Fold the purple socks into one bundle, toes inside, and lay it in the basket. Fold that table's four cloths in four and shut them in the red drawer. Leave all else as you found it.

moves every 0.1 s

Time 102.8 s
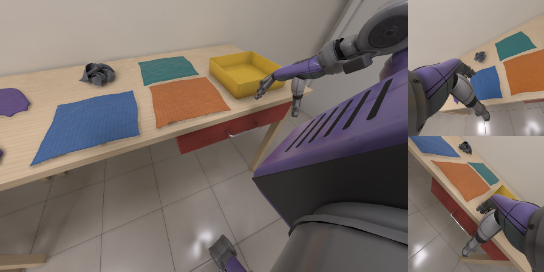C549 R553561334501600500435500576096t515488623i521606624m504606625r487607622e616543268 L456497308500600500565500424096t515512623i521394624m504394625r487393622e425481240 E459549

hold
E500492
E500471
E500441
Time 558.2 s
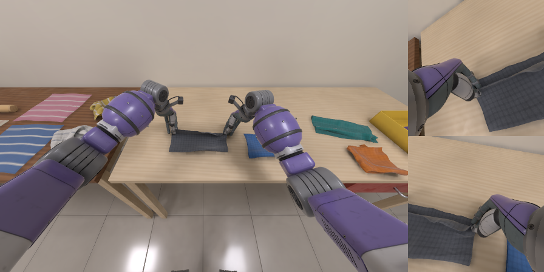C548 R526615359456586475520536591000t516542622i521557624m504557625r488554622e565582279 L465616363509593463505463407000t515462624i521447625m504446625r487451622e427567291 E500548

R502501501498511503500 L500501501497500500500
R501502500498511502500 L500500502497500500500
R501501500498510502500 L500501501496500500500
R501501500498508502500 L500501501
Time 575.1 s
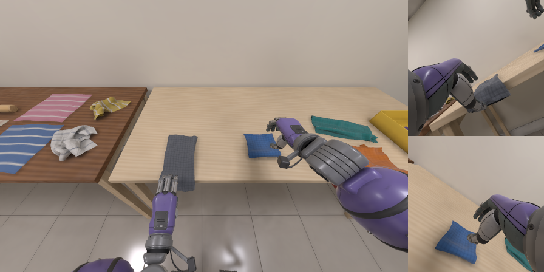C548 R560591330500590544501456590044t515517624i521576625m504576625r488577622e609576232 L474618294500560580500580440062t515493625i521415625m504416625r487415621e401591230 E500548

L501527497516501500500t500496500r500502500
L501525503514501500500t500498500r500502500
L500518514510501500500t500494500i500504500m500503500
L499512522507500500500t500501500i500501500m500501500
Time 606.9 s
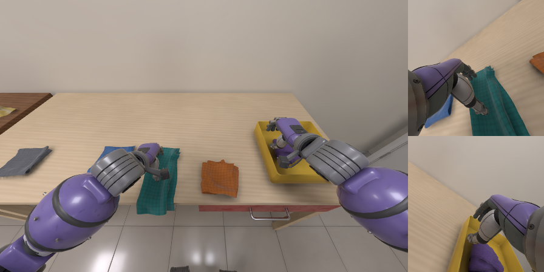C548 R560591330500590544501456590044t515517624i521576625m504576625r488577622e609576232 L459608314499600509507509401083t515503625i521404626m504405625r488404622e404591243 E500548

L504498506t500497500i500502500m500501500
Lt500493500i500504500m500502500
Lt500492501
Lt500503499i500499499m500498500
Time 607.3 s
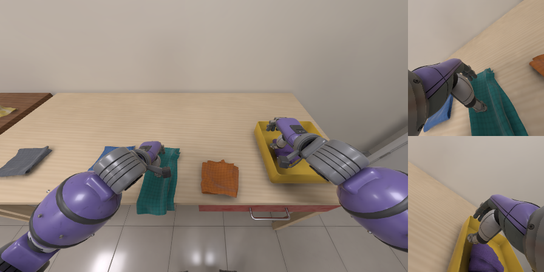C548 R560591330500590544501456590044t515517624i521576625m504576625r488577622e609576232 L460607315499599510506510401074t515496626i521407626m504407625r488404622e405591245 E500548

B499500500
B492504500
Li500499500 B479511501
B465518502
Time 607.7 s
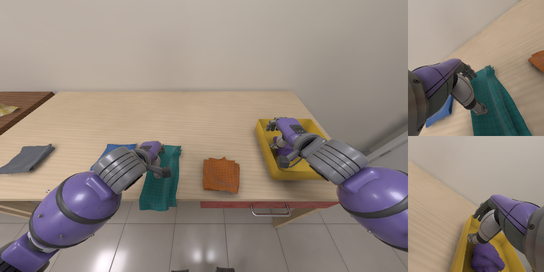C548 R560592330500590544501456590044t515517624i521576625m504576625r488577622e610576232 L460608315499600510506510401082t515502624i521405625m504405625r488404622e405591245 E500548

B456523502
B456523502
B462519502
B475512501
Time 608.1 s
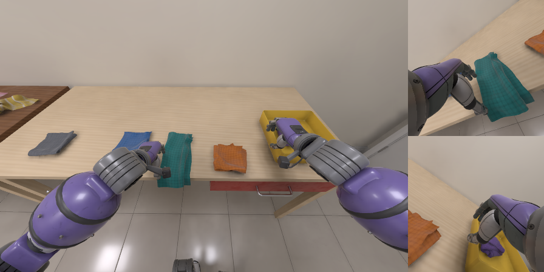C548 R560591330500589545501455589044t515517624i521576625m504576625r488577622e610576233 L460607316499599511506511401082t515502624i521405625m504405625r488404622e406591246 E500548

hold
hold
hold
hold
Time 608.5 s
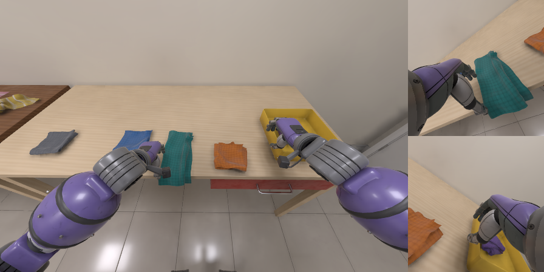C548 R560592330500590544501456590044t515517624i521576625m504576625r488577622e609576231 L460607315499599510506510401082t515502624i521405625m504405625r488404622e405591244 E500548

hold
hold
hold
L500501500i500501500m500501500
